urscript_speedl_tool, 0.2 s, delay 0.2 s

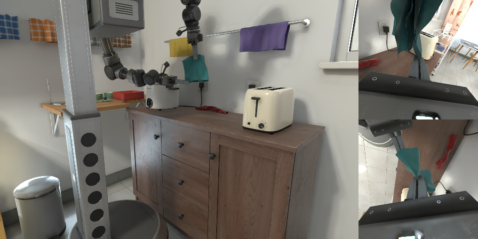R 90 -67 1195, 12 99 12, 26 -15 95, 3. L 40 67 1181, 95 13 -27, -28 0 -96, 2. Base. Camera 1080, 0 23 97, 100 1 0

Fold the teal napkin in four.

speedl(in_tool([0.000, 0.000, 0.000, 0.00, 0.00, 0.00]), a=5) # right
rq_move(246) # right
speedl(in_tool([-0.001, -0.005, 0.000, 0.00, 0.00, 0.00]), a=5) # left
rq_move(201) # left
set_base([0.000, 0.000, 0.00])
